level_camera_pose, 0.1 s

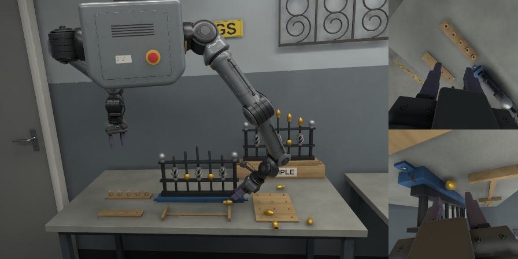R 162 641 1284, -65 69 32, -35 11 -93, 44. L -405 395 1392, -9 98 18, 88 0 48, 44. Base. Camera 1468, -1 24 97, 100 6 0
R540660571435569532465511407044 L399599598491598518588500548044 B500500500

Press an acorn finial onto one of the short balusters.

R540665571435569532465510407044
